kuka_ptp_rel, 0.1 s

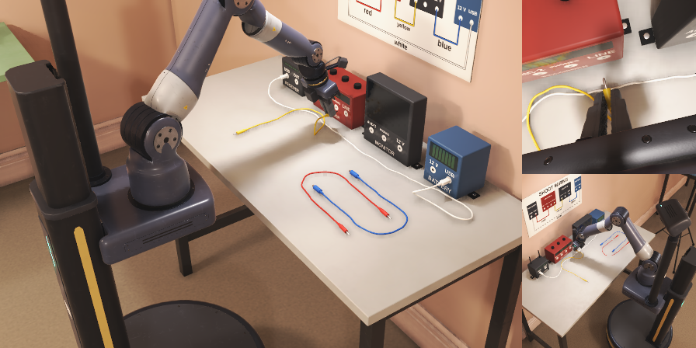R joints -11 49 79 -5 30 11, 637 101 871, 37 2 -93, 6 -100 0, 8. Torso joints 495. Base. Camera -346 -1253 1797, 40 72 -56, 86 -51 -5

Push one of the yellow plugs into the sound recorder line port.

PTP_REL {A1 0.23, A2 1.26, A3 -1.27, A4 0.15, A5 -0.02, A6 -0.34}
GRIP(0.0)
